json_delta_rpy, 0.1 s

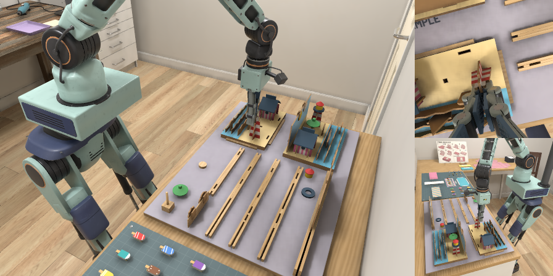R 446 261 96, 0 0 -100, 1 -100 0, 2. Base. Camera 718 -564 662, -37 71 -60, 88 47 1

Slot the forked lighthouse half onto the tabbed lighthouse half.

{"arm": {"position": {"x": 0.1, "y": 0.1, "z": 0.8}, "grip": 0.00}}
